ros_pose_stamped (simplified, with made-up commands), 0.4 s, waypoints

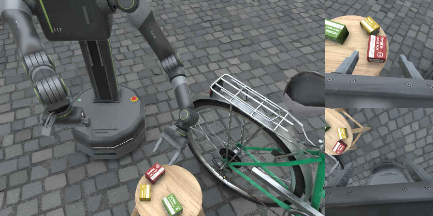R 621 70 835, 0 0 -100, 0 -100 0, 110. L 542 371 550, 51 -53 -68, -72 -69 0, 85. Camera 1095 354 1508, -66 1 -75, 3 100 0
right_pose: {position: {x: 0.6208, y: 0.0704, z: 0.8346}, orientation: {x: 1.000, y: 0.000, z: -0.001, w: 0.001}}
right_gripper: {position: 0.1100}
left_pose: {position: {x: 0.5422, y: 0.3707, z: 0.5499}, orientation: {x: 0.842, y: -0.362, z: 0.368, w: 0.157}}
left_gripper: {position: 0.0850}

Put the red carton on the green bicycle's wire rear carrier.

right_pose: {position: {x: 0.6208, y: 0.0702, z: 0.8334}, orientation: {x: 1.000, y: 0.000, z: -0.001, w: 0.000}}
left_pose: {position: {x: 0.5841, y: 0.3340, z: 0.4900}, orientation: {x: 0.842, y: -0.362, z: 0.368, w: 0.157}}
